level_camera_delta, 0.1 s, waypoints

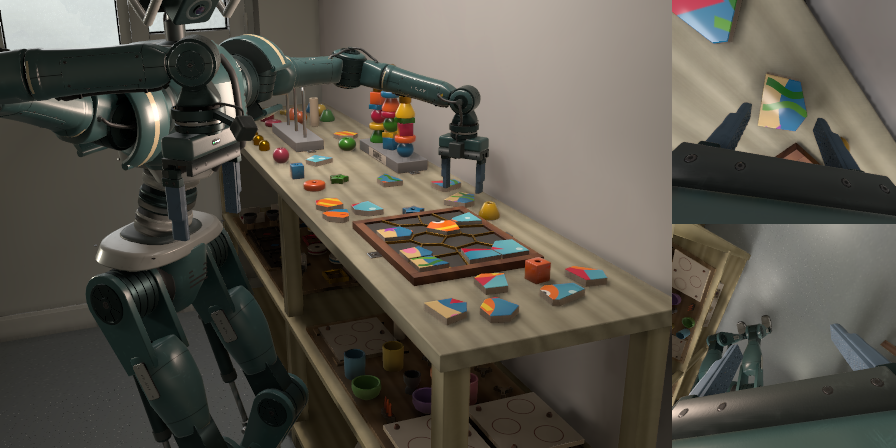R -184 337 999, 0 100 0, -44 0 -90, 110. L 290 550 1813, 0 100 -1, 80 0 -60, 78. Base. Camera 597, -1 33 94, 100 3 0

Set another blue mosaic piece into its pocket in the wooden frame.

R500500500 L500504501500499500500 B500500500
